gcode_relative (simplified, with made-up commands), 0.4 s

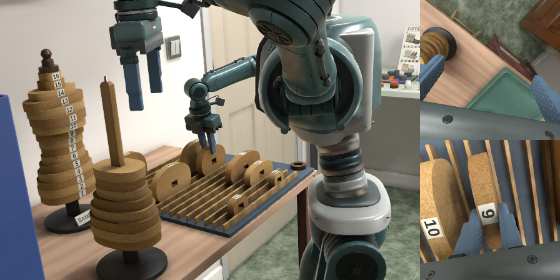R 364 -433 106, -10 -16 -98, -89 45 1, 21. L 316 327 468, 0 0 -100, 0 100 0, 110. Base. Camera 64 1143 654, 18 -94 -31, -98 -16 -8

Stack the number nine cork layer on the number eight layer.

T1 G91 G1 X2.9 Y21.7 Z56.9 A6.8 B2.2 C-5.9 S0.0
